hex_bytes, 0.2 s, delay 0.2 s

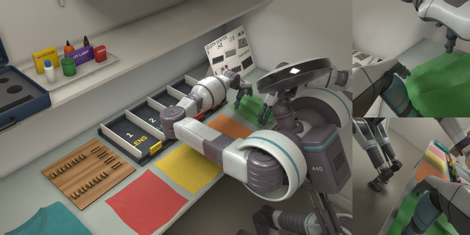R 537 1102 1400, 8 99 10, -65 13 -75, 119, tips 22 -14 152, 30 130 153, 6 130 155. L 412 1104 1534, 10 99 10, -66 14 -74, 119, tips 22 9 152, 30 -130 153, 6 -130 155. Base. Camera 1131, 1 63 78, 100 -2 0

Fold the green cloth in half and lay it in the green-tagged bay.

8038487F88008008000008008008008008008007F980D8047F787D7E7800800800028800800800800800800800800800800800800
